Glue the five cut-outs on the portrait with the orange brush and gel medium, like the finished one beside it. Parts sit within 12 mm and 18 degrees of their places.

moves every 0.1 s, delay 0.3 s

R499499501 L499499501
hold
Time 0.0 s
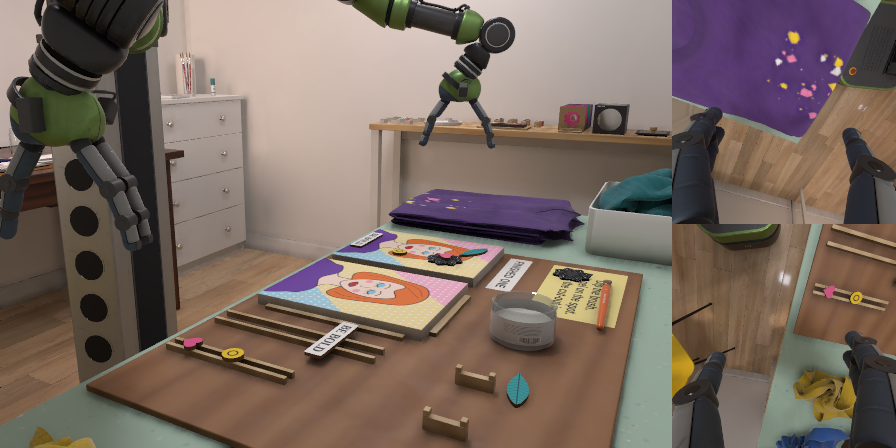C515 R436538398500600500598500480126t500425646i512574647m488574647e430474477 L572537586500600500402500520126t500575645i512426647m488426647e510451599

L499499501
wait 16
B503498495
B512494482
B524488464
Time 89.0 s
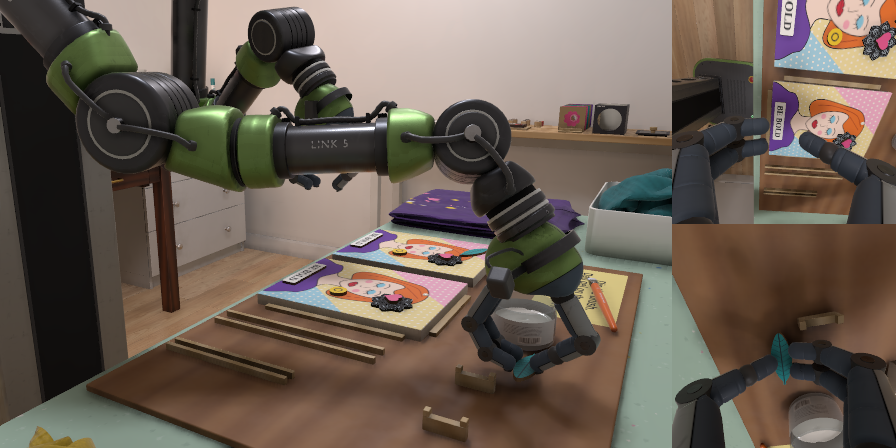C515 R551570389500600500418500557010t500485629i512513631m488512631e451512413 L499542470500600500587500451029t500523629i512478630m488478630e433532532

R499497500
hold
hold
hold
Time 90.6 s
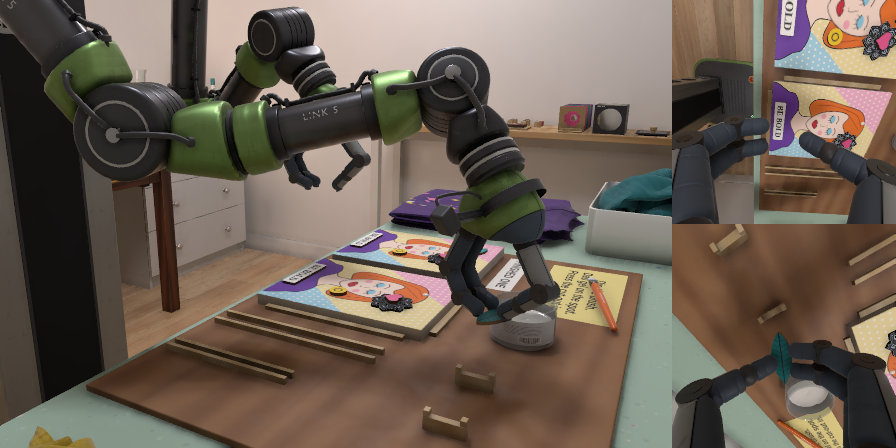C515 R543560396500600500447500585010t500485629i512513631m488512631e448515418 L499542470500600500587500451029t500523629i512478630m488478630e433532532

R492498516500524497500
R492499515500523494500
R492499515501522492500
R493499514502522490500
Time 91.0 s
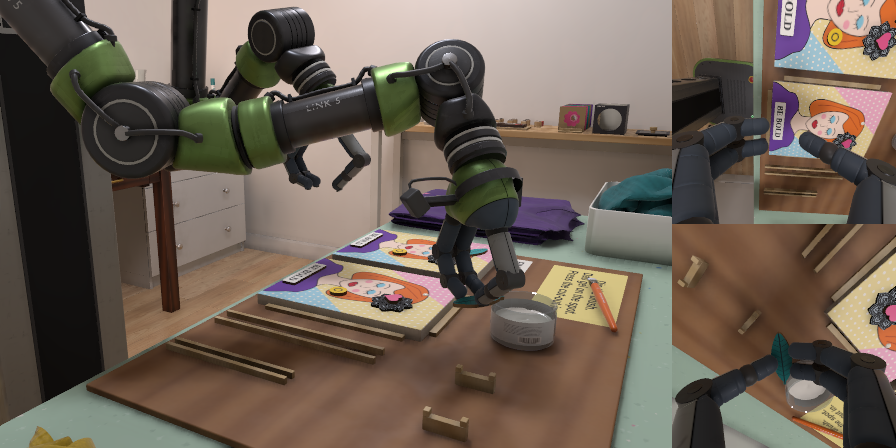C515 R540559402501600500473500596010t500485629i512513631m488512631e448514421 L499542470500600500587500451029t500523629i512478630m488478630e433532532

R494499514502521488500
R495500513502520487500
R496500513503519486500
R496500512504519486500
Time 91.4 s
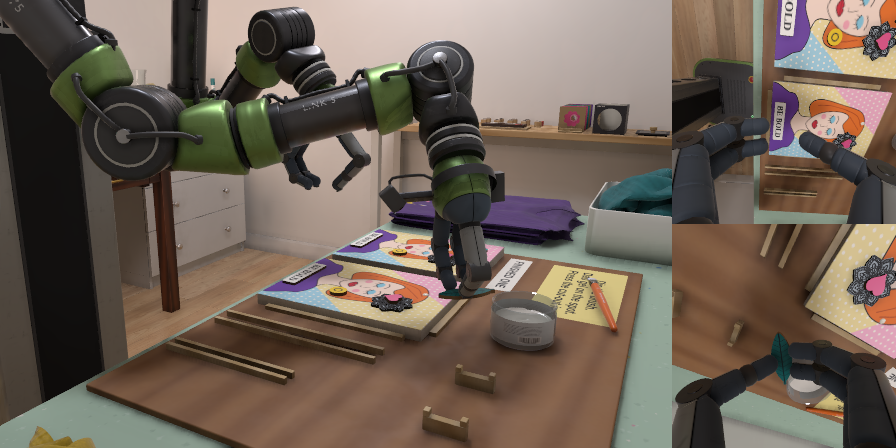C515 R538558407511599500499500600010t500485629i512513631m488512631e445517424 L499542470500600500587500451029t500523629i512478630m488478630e433532532

R496500513505518485500
R496500512506518485500
R497500512507518485500
R498500511508518485500
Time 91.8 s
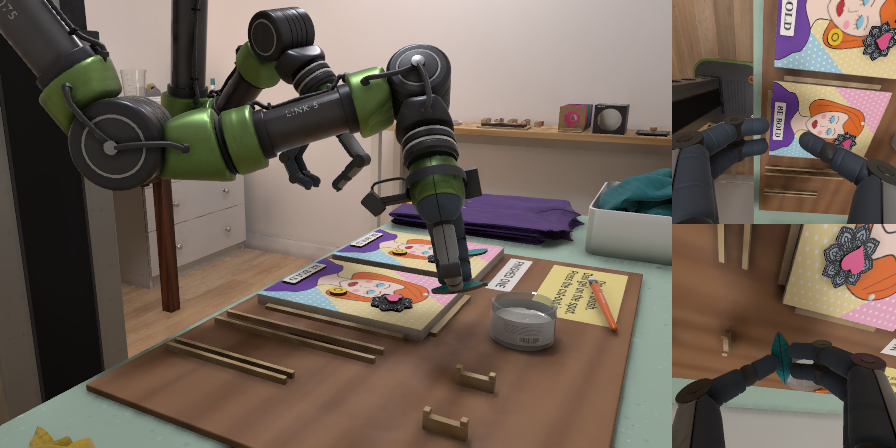C515 R537559411527596499521495598010t500485629i512513631m488512631e440520425 L499542470500600500587500451029t500523629i512478630m488478630e433532532

R498500512509517485500
R498500512509516485500
R499500512510516486500
R499500512511516486500
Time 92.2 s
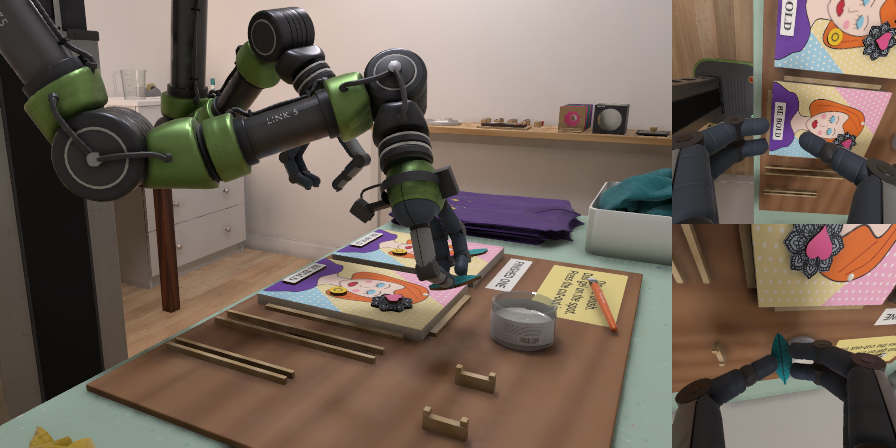C515 R537559416545589499541480589010t500485629i512513631m488512631e435523426 L499542470500600500587500451029t500523629i512478630m488478630e433532532

R500500511513516487500
R499500511513515487500
R500500511514515487500
R500500512515515488500
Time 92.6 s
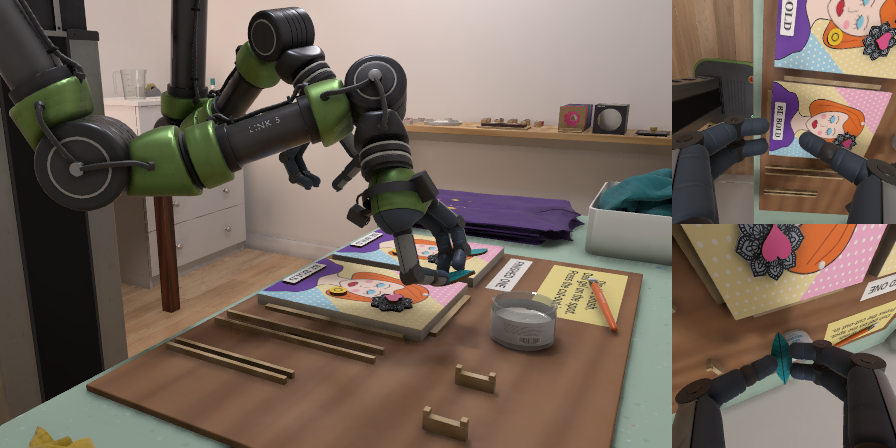C515 R537559419558582499551465578010t500485629i512513631m488512631e429526426 L499542470500600500587500451029t500523629i512478630m488478630e433532532

R501500512516514489500
R500500512517514490500
R500500511518514491500
R501499511519514492500
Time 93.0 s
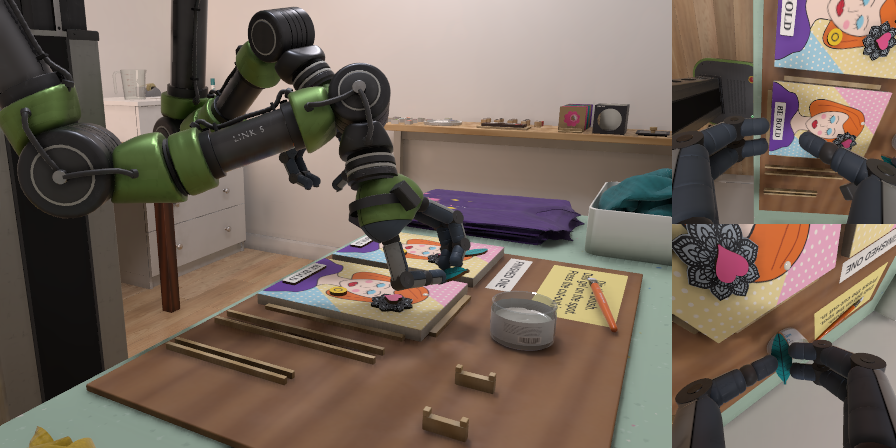C515 R538559423569572501557445561010t500485629i512513631m488512631e425527426 L499542470500600500587500451029t500523629i512478630m488478630e433532532

R501500511519513493500
R501500511519513494500
R501500511520513496500
R501500511520513498500
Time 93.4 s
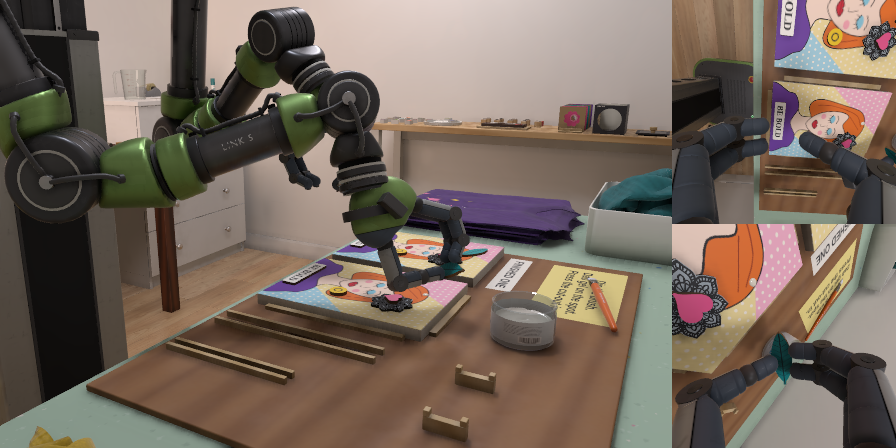C515 R539559427576564503559429538010t500485629i512513631m488512631e422529425 L499542470500600500587500451029t500523629i512478630m488478630e433532532

R501500510520514500500
R501501510519514503500t500511493m500494498
R501501510519514505500
R501502510519513507500
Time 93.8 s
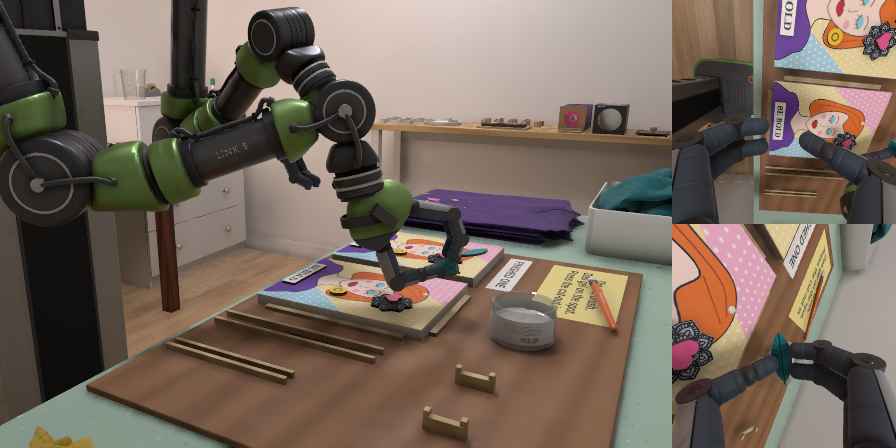C515 R539559431580560505559420511010t500485629i512513631m488512631e421529424 L499542470500600500587500451029t500523629i512478630m488478630e433532532

R501502509517513510500
R500503508515513513500
R500503507514513515500
R500503507513513516500
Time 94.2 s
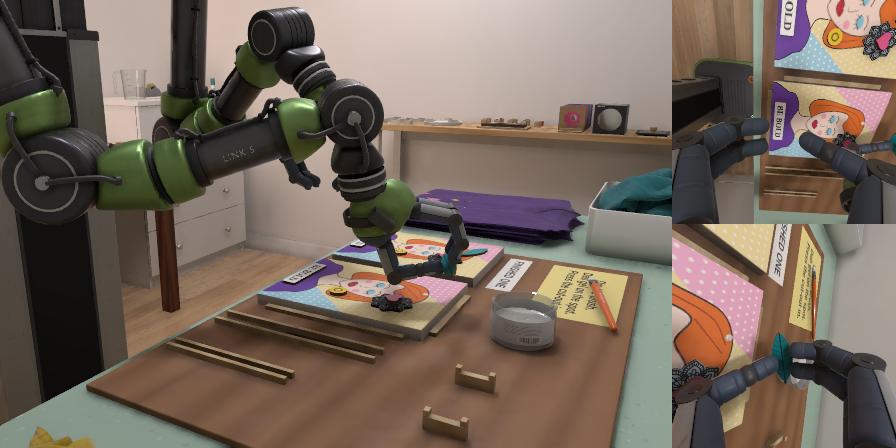C515 R540560434577564505564425484010t500486628i512513631m488513632e424528424 L499542470500600500587500451029t500523629i512478630m488478630e433532532

R500503506511513516500
R499503506509513517500
R498503506508513518500
R499503505508513519500
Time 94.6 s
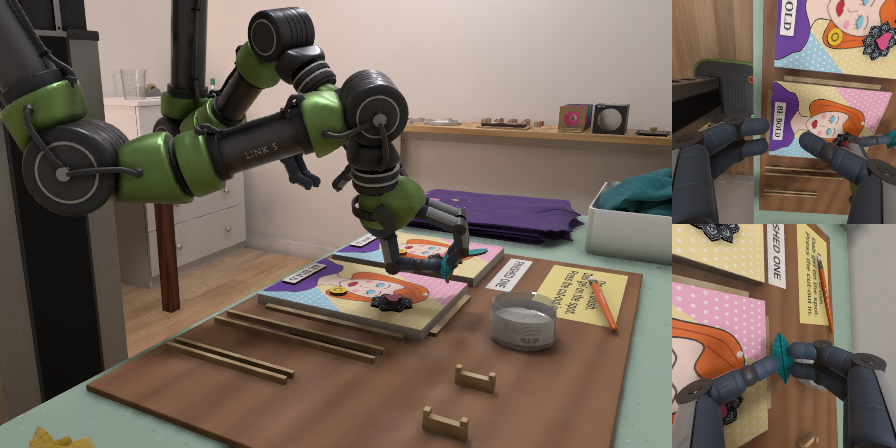C515 R540561437566575505571441462010t500486628i512514632m488513632e432524424 L499542470500600500587500451029t500523629i512478630m488478630e433532532

R499503505507514519500
R498503504506515519500
R497503504504515518500
R497503504504515518500t500510494m500493496
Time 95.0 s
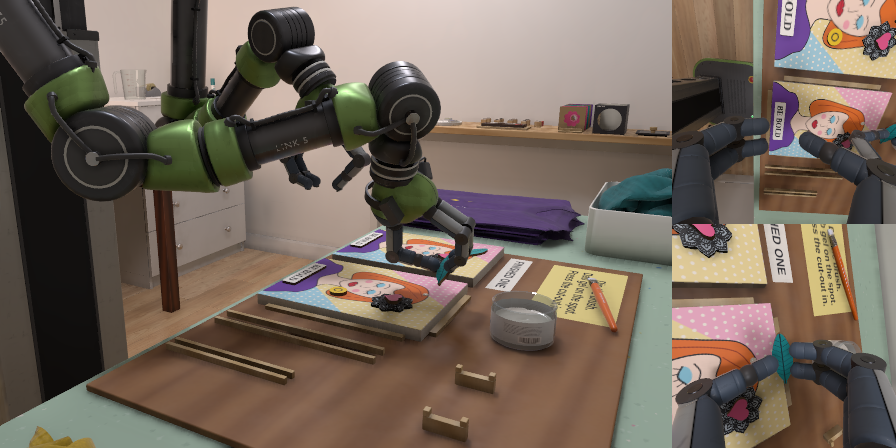C515 R540563439549587504574461446010t500486628i512514632m488513632e441519424 L499542470500600500587500451029t500523629i512478630m488478630e433532532

R497503504503515518500
R497503504503516518500
R496503503502517517500
R495504503501517516500
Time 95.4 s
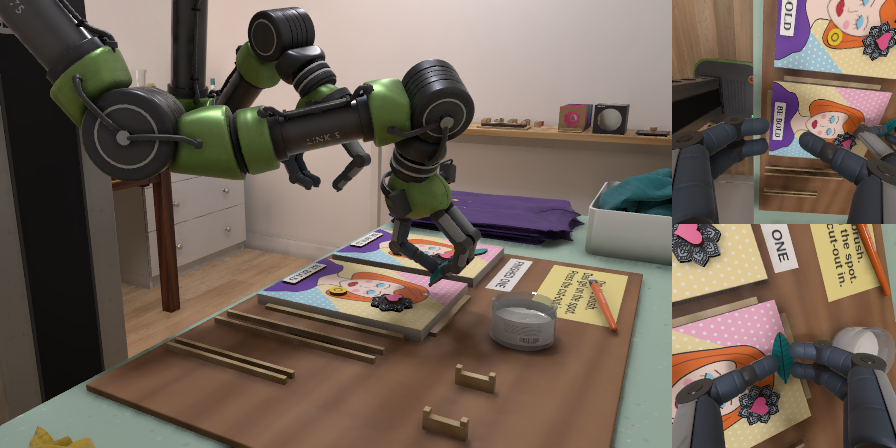C515 R539565440527596502569482430010t500486628i512513632m488513632e449514424 L499542470500600500587500451029t500523629i512478630m488478630e433532532

R495504503501516514500
R495504503501514512500
R496508501501510509500
R497512501500506505500
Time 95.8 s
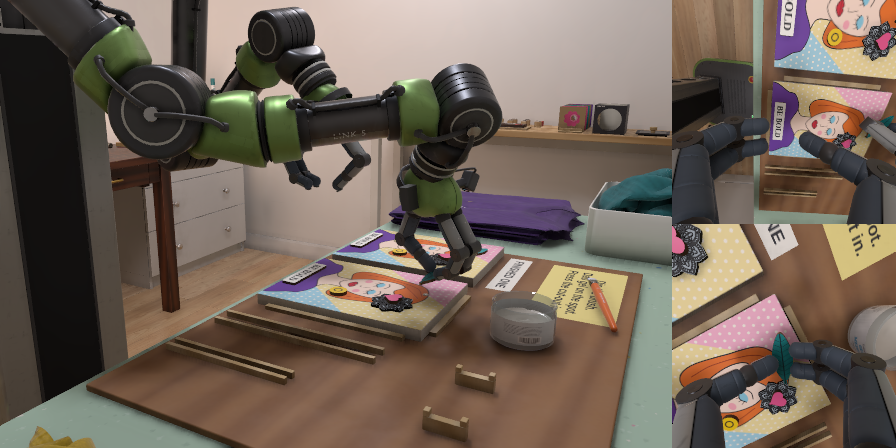C515 R537566441510599500558494418010t500486628i512513632m488513632e456508424 L499542470500600500587500451029t500523629i512478630m488478630e433532532

R498515500
R499514500500501500500
hold
R499504499
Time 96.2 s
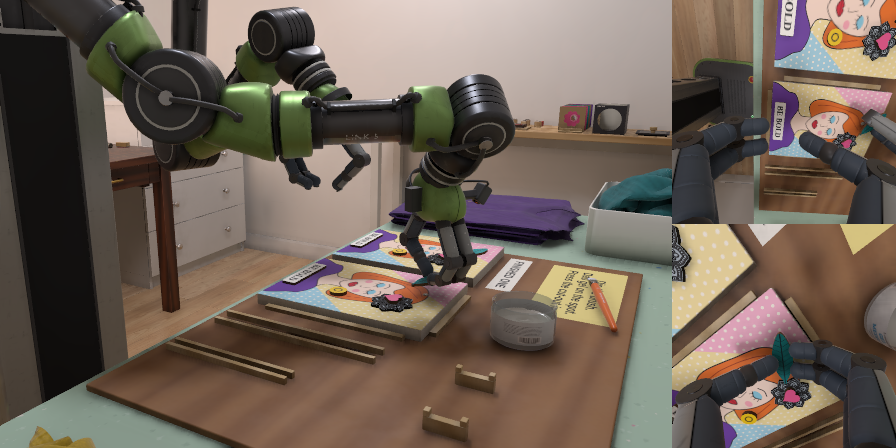C515 R536569442500600500548500412010t500486628i512513632m488513632e458505424 L499542470500600500587500451029t500523629i512478630m488478630e433532532

hold
hold
R499500500t500507496i500493497m500494497
R499498500t500502499i500498499m500498499
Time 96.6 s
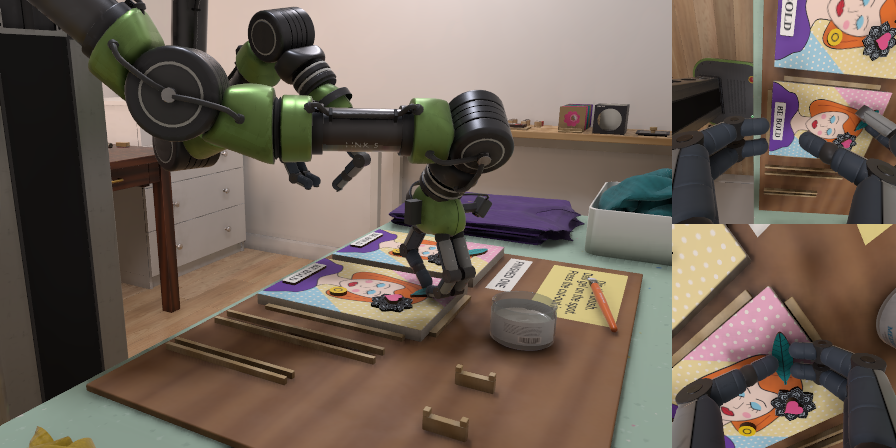C515 R536572442500600500548500412010t500486628i512513632m488513631e459505424 L499542470500600500587500451029t500523629i512478630m488478630e433532532

R498495500t500499500i500501500m500501500
R497491501t500498500i500503500m500502500
R494491505t500496500i500504500m500504500
R490494509t500492501i500509500m500509500
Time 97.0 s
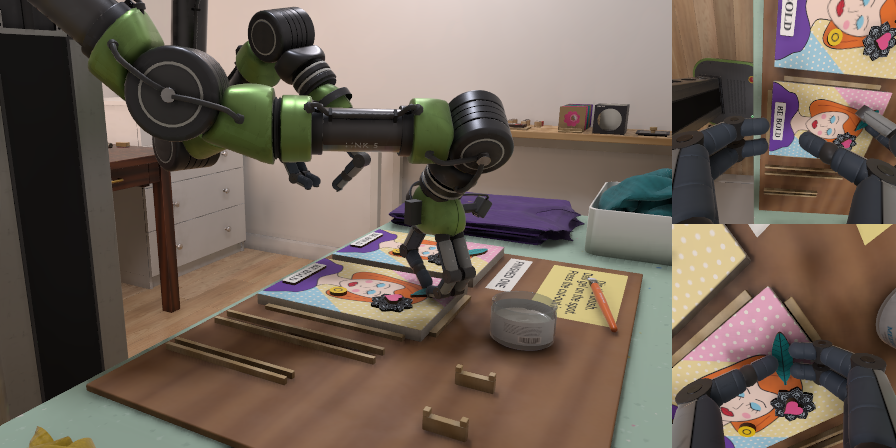C515 R536572442500600500548500412010t500486628i512513632m488513631e459505424 L499542470500600500587500451029t500523629i512478630m488478630e433532532

R487498511i500507500
R488502511i500504499
R491506507
R495509504
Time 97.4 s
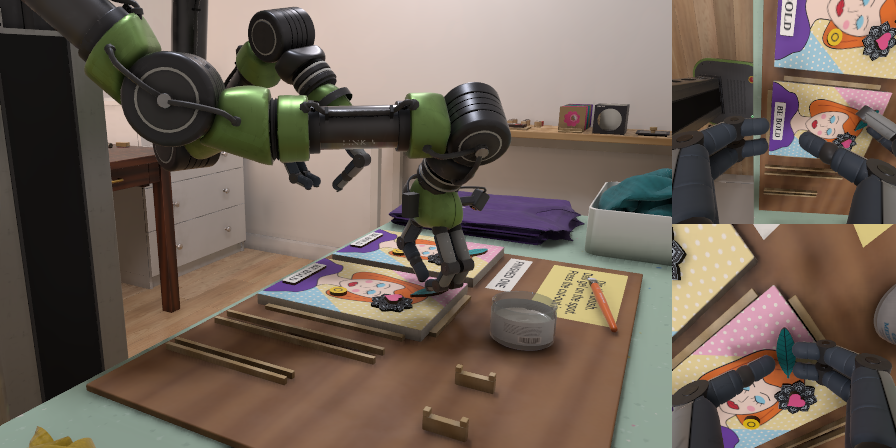C515 R534570444500600500548500412025t500479629i512521632m488520631e456508425 L499542470500600500587500451029t500523629i512478630m488478630e433532532

R498507501
hold
hold
Rm500500501
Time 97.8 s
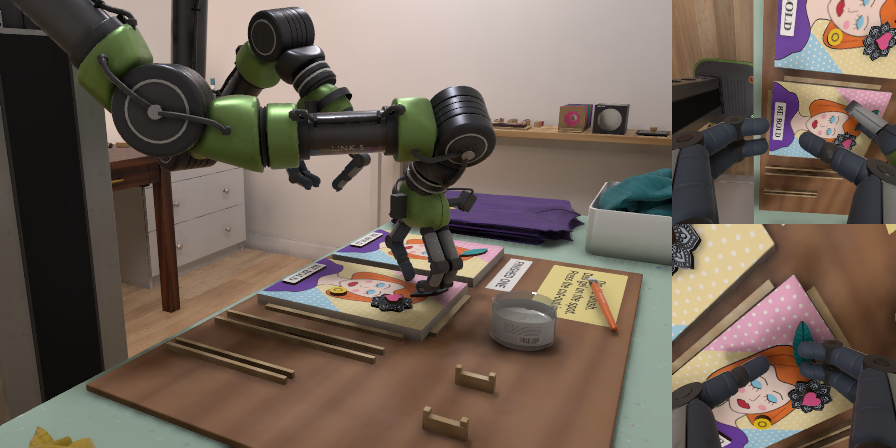C515 R532572446500600500548500412028t500477629i512522631m488522631e454509426 L499542470500600500587500451029t500523629i512478630m488478630e433532532

R498497500i500501501
R498491500500502500500
R498483500500506500500
R498476499500511500500
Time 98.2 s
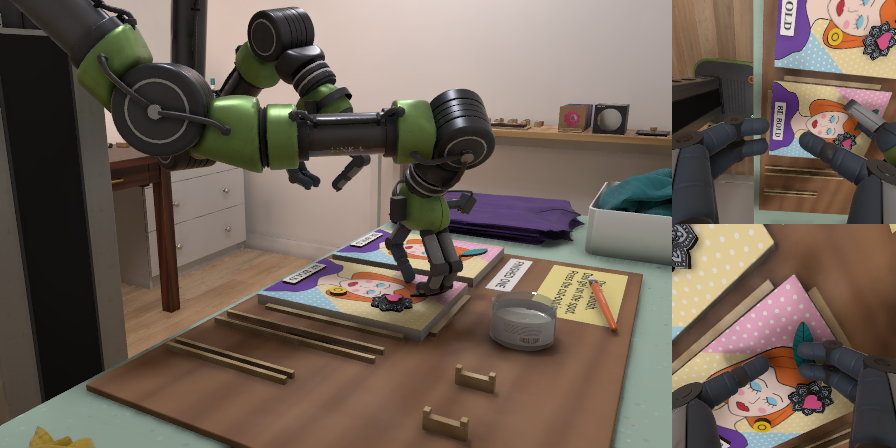C515 R532572446501600500548499412027t500477629i512521630m488522630e454509426 L499542470500600500587500451029t500523629i512478630m488478630e433532532

R495469494501516500500
R492464488501520500500
R488461480500523500500
R485461475500524500500
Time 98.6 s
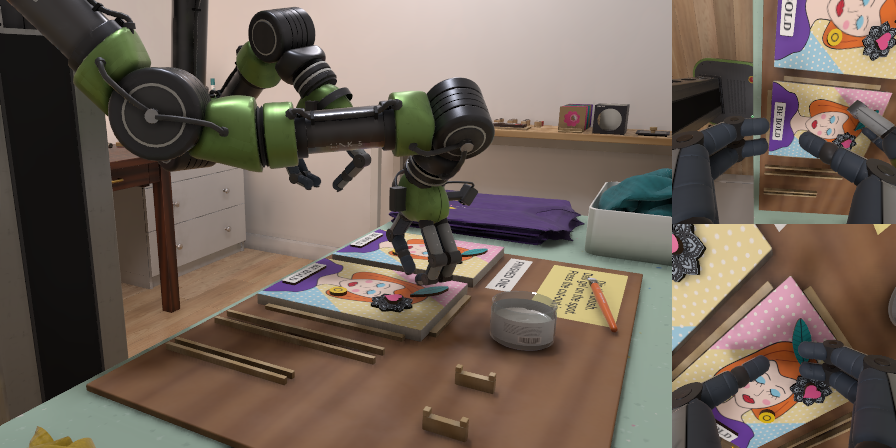C515 R532567446500600500541500409028t500477629i512522631m488522631e452512425 L499542470500600500587500451029t500523629i512478630m488478630e433532532

R484465474500522501500
R485469476500519500500
R488477481500515500500
R491484487500511500500
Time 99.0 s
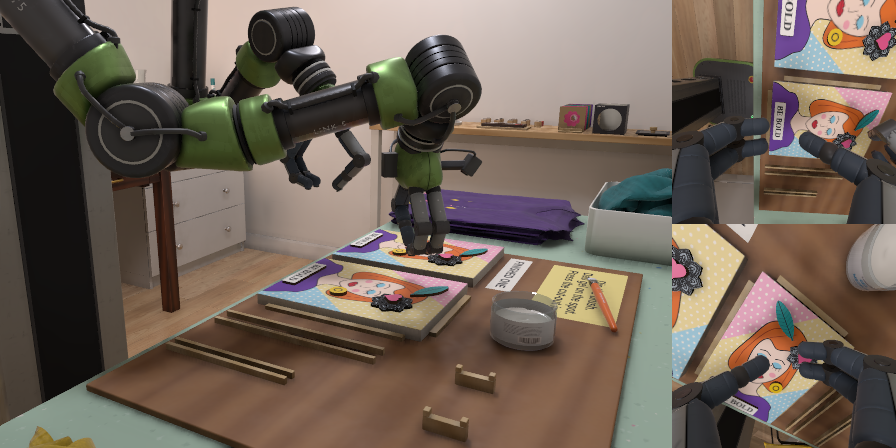C515 R528554440501600500516500401028t500477629i512522631m488522631e445517422 L499542470500600500587500451029t500523629i512478630m488478630e433532532

R495491493
hold
hold
hold
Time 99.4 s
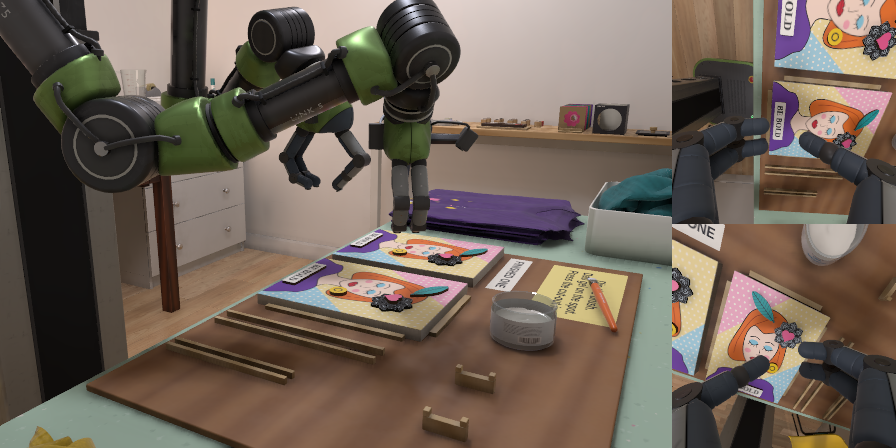C515 R524546433500600500498500400028t500477629i512522631m488522631e442519420 L499542470500600500587500451029t500523629i512478630m488478630e433532532

hold
hold
hold
hold
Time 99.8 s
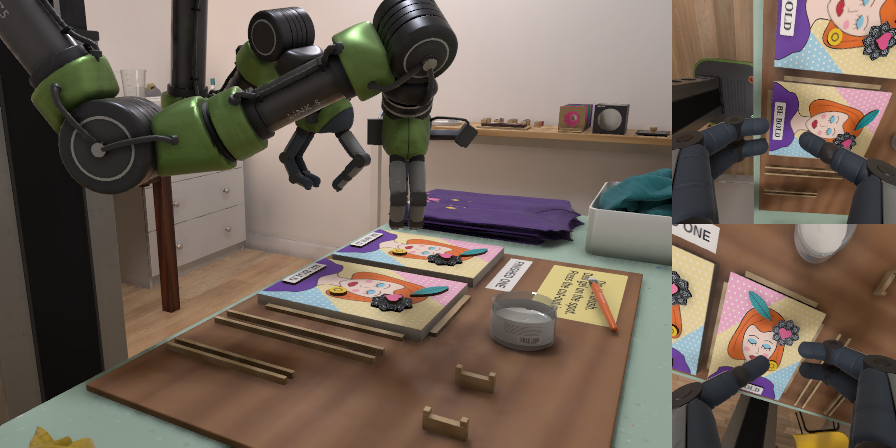C515 R524546433500600500497500400028t500477629i512522631m488522631e442519420 L499542470500600500587500451029t500523629i512478630m488478630e433532532

hold
hold
hold
hold
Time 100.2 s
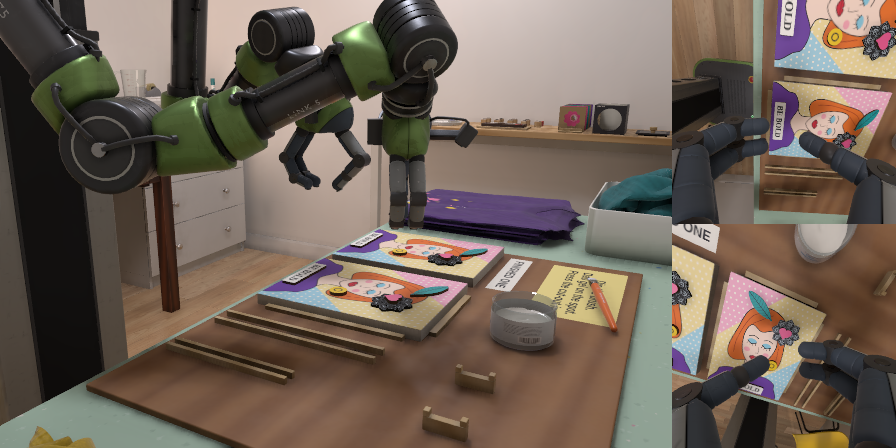C515 R524546433500600500497500400028t500477629i512522631m488522631e442519420 L499542470500600500587500451029t500523629i512478630m488478630e433532532

hold
hold
hold
hold
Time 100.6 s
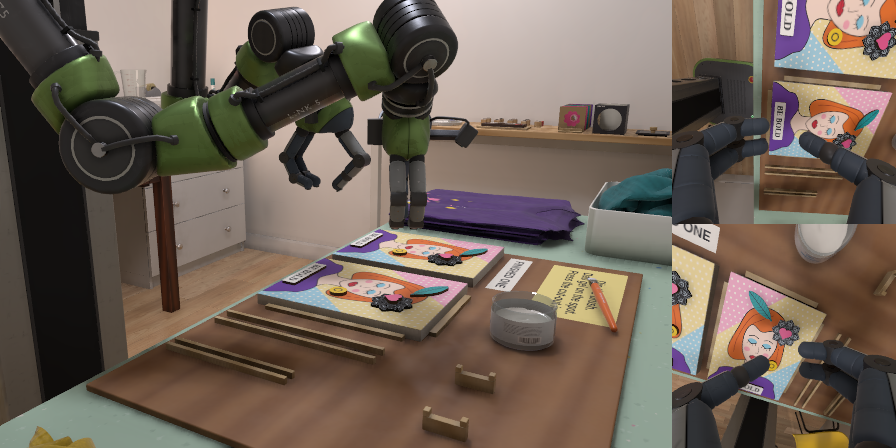C515 R524546433500600500497500400028t500477629i512522631m488522631e442519420 L499542470500600500587500451029t500523629i512478630m488478630e433532532

hold
hold
hold
hold
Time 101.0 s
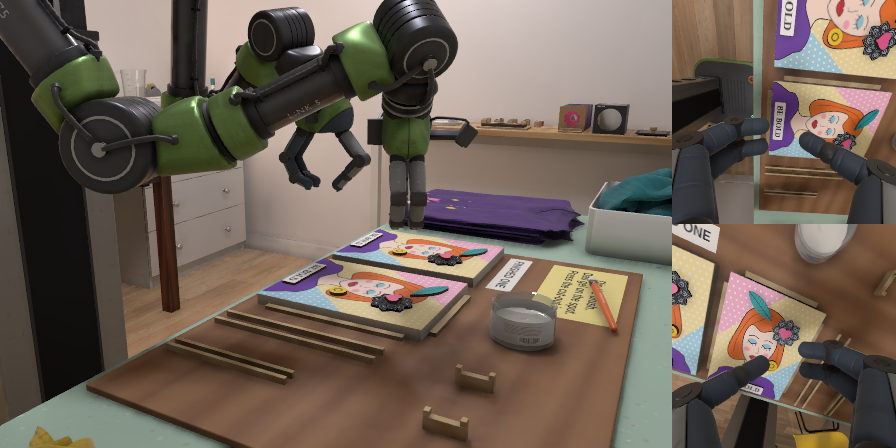C515 R524546433500600500497500400028t500477629i512522631m488522631e442519420 L499542470500600500587500451029t500523629i512478630m488478630e433532532

hold
hold
hold
hold
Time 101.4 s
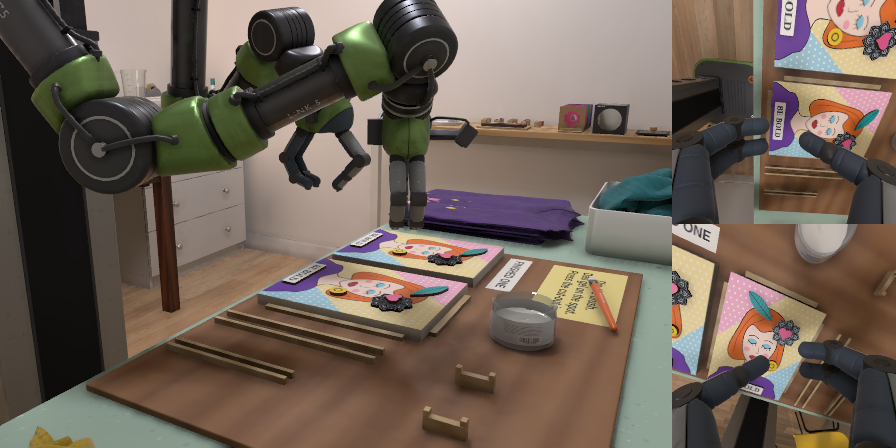C515 R524546433500600500497500400028t500477629i512522631m488522631e442519420 L499542470500600500587500451029t500523629i512478630m488478630e433532532

hold
hold
hold
hold
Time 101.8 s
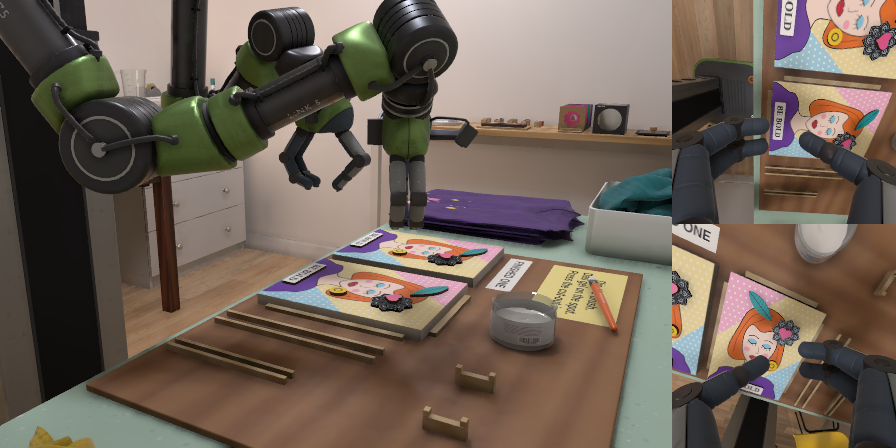C515 R524546433500600500497500400028t500477629i512522631m488522631e442519420 L499542470500600500587500451029t500523629i512478630m488478630e433532532

hold
hold
hold
hold
